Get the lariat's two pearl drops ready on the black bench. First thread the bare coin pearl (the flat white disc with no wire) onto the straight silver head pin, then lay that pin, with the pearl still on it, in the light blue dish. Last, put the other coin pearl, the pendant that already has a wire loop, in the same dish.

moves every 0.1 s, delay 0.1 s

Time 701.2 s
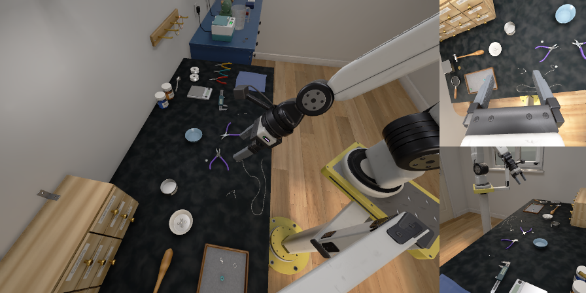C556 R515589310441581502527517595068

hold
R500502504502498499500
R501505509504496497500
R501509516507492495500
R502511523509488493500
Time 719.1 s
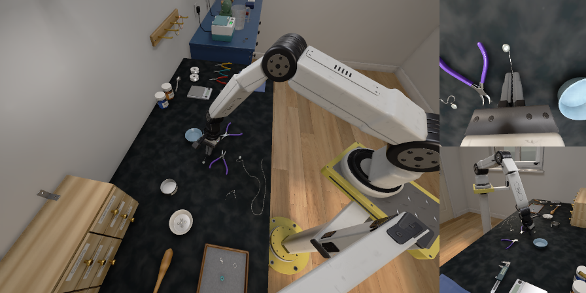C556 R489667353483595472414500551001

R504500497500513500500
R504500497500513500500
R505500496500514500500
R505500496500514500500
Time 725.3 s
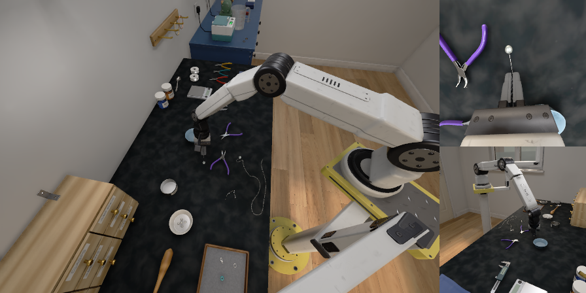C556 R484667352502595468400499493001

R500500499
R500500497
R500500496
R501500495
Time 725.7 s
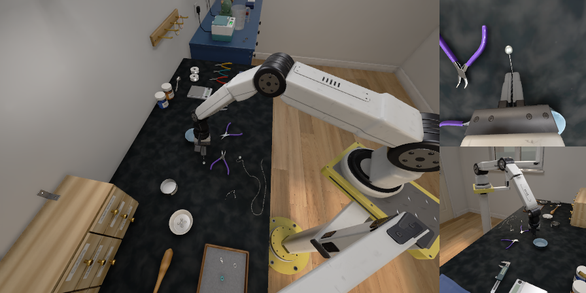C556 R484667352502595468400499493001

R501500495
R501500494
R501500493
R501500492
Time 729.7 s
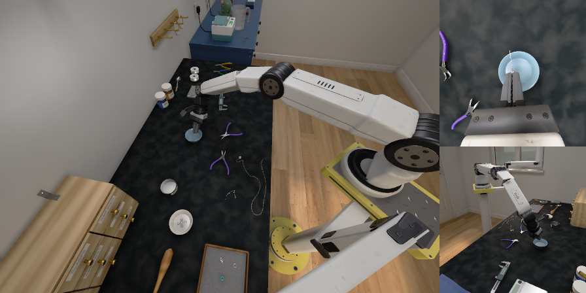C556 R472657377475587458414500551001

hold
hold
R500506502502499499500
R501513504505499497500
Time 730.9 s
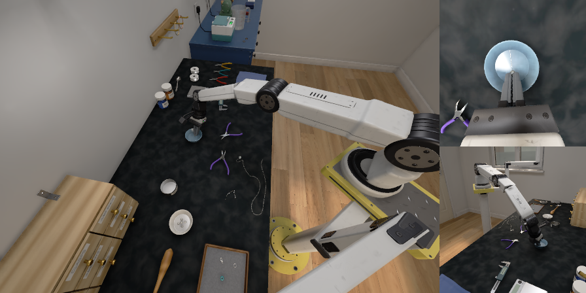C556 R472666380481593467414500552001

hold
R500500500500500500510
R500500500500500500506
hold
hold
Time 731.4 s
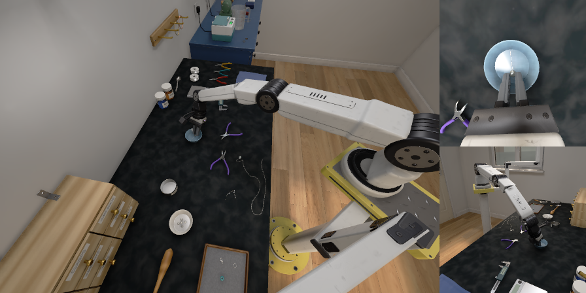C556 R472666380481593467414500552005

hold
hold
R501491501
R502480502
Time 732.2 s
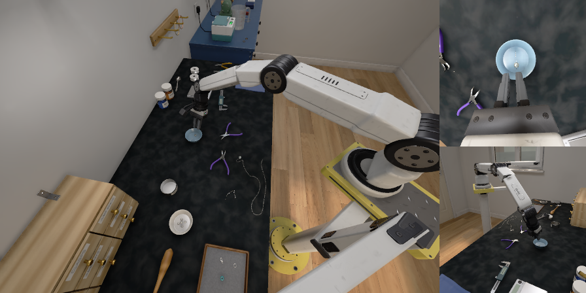C556 R475653381480593468414500552021

R530498483
R533501481499500501500
R538503478
R544504475499500500500
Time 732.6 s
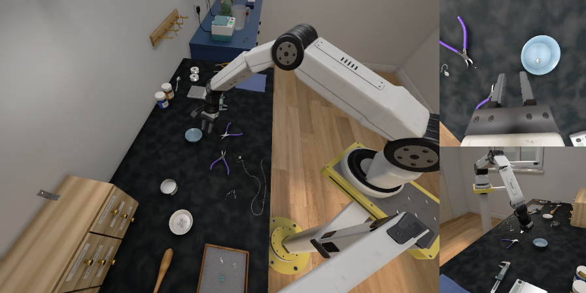C556 R489652374479592467415500552025

R549505472499500500500
R552506470499500500500
R553506469498500500500
R551507470
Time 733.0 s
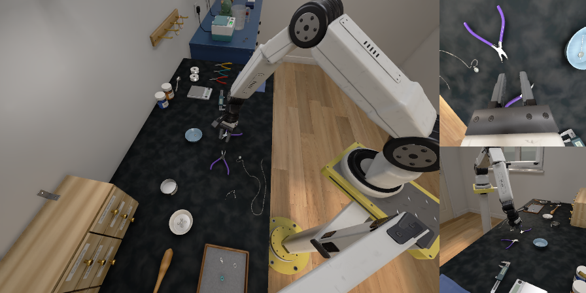C556 R509654362479591466415500552025

R543508473499500500500
R532510478
R516513485
R504513491499500500500
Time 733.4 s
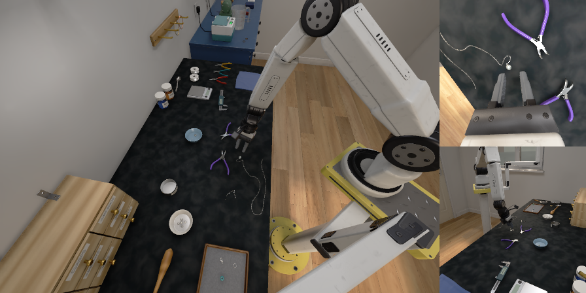C556 R526658352478591464415500552025

R499509495
hold
hold
hold
R499506499500500500497
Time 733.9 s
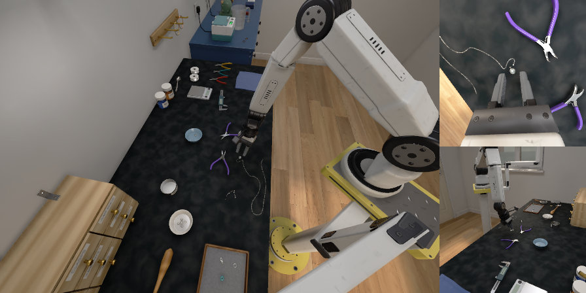C556 R526661350478591464415500552025

R499512496
R499514495
R498513496
R498510496
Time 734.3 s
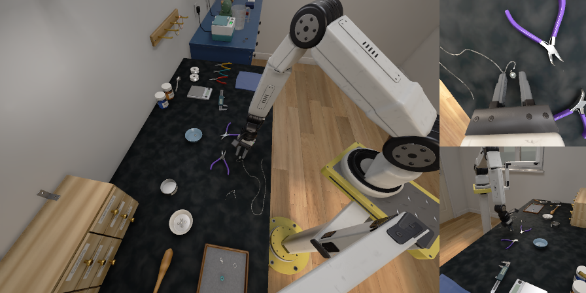C556 R525665348478591464415500552022

R499506497
hold
hold
hold
R500501500500500500488
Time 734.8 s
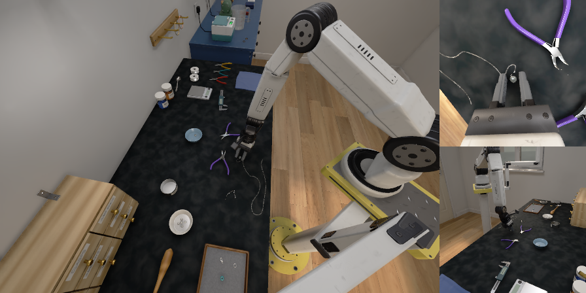C556 R525667348478591464415500552022

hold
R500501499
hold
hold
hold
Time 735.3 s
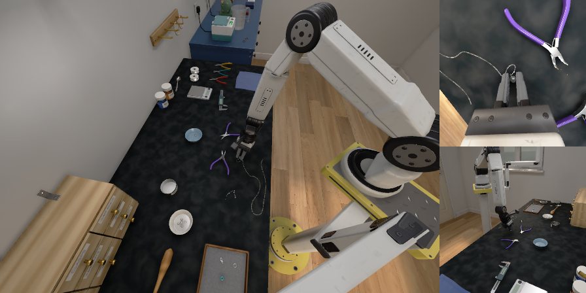C556 R525667348478591464415500552012

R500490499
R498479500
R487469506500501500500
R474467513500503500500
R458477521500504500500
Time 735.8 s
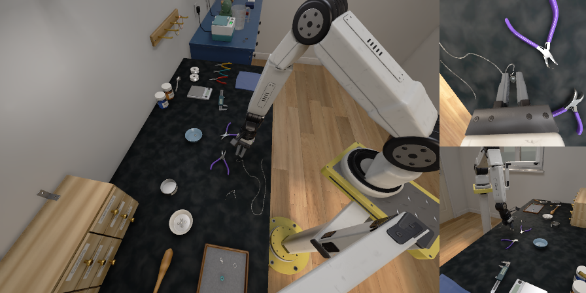C556 R523660348478591464415500553012

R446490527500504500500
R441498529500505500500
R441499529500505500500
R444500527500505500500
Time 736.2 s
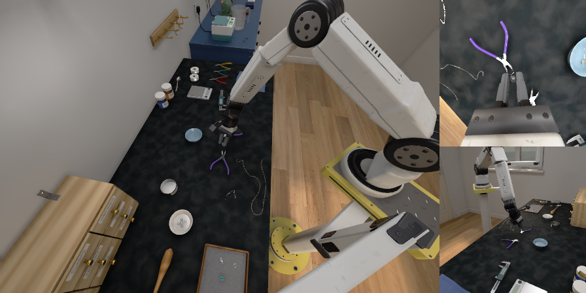C556 R502653359476591466419500558012

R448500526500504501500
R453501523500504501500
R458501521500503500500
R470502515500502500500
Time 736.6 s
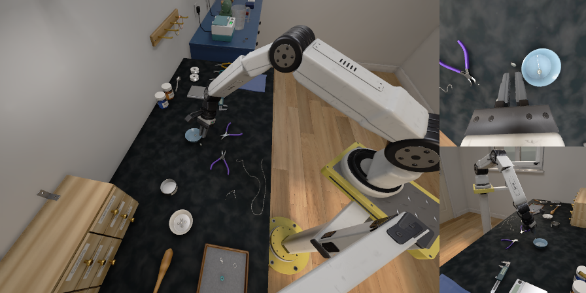C556 R479654369474591467422500563009

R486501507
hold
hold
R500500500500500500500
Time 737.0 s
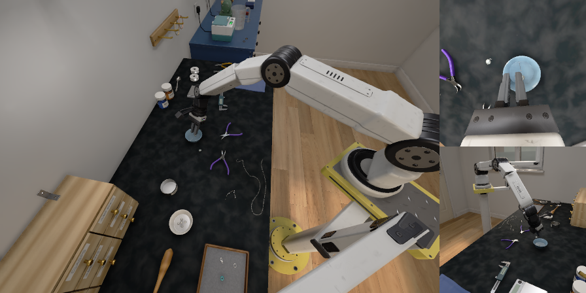C556 R472654373473591467423501564009

hold
R504500495500505500500
R509500487500514500500
R514501480500521500515
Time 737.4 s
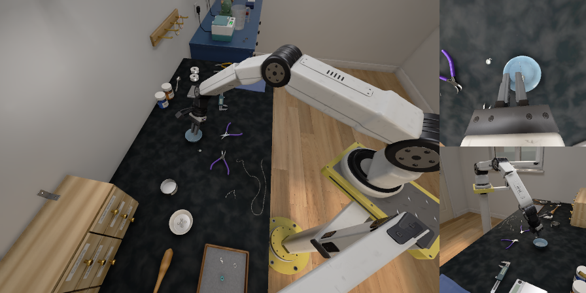C556 R472654372473591468425501566009

R517504476500526500500
R518506474501528500500
R513511477501525500500
R506517484500520500500
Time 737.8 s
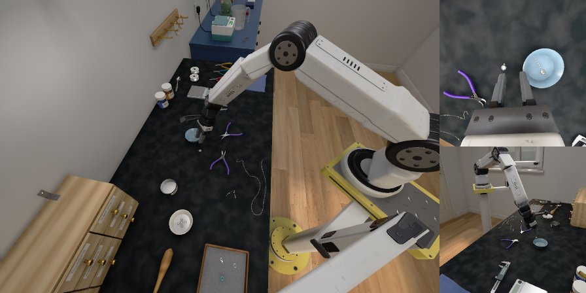C556 R479655362463591480453500588024

R501515491500512500500
R500507496500505500500
hold
hold
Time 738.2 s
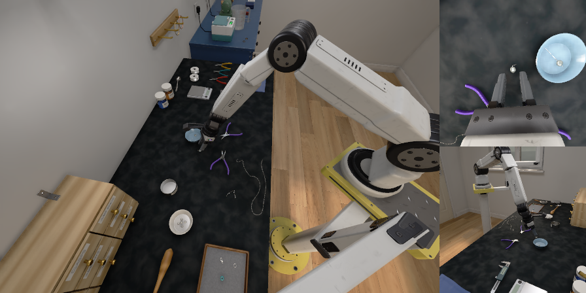C556 R480661358459591488472500596024

R497506500500500500497
R495512499
R494514498
R494513499
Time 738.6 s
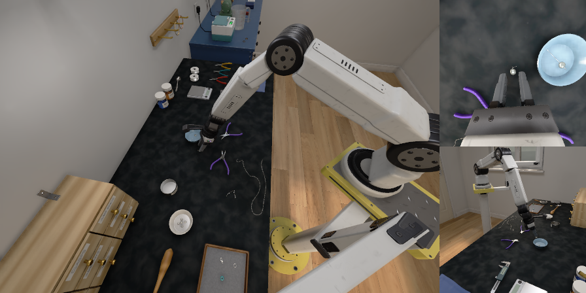C556 R479663358460591488472500596021

R496510499
R497506499
hold
hold
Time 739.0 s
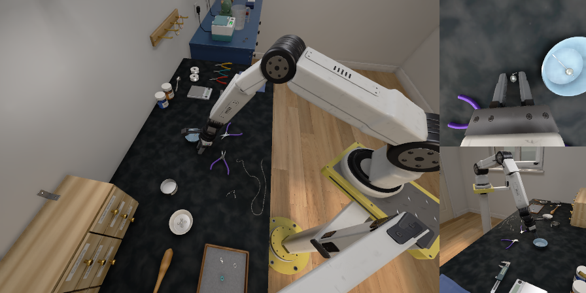C556 R477667357460591488472500596021

R500501500500500500489
hold
hold
hold
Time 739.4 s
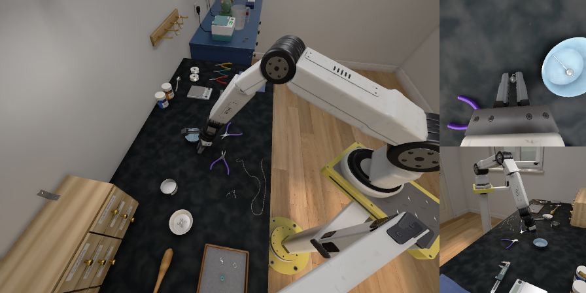C556 R477667357460591488472500596012

R500501500500500500497
R500501500500500500507
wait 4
R500487500
R499473503500499500500
R492466514500498500500
R486469527500497500500
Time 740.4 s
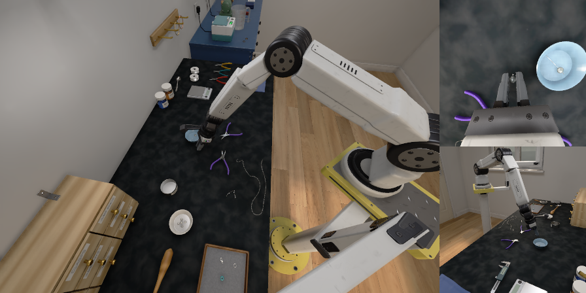C556 R477660358460591488471500596012

R480480539500497500500
R478493543500497500500
R483506535500498500500
R490513520
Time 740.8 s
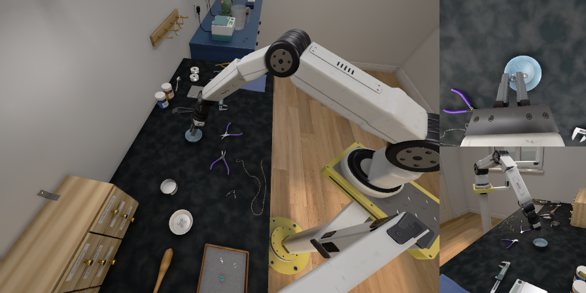C556 R468653374460591486467500594012

R496511508
R498505503
hold
hold
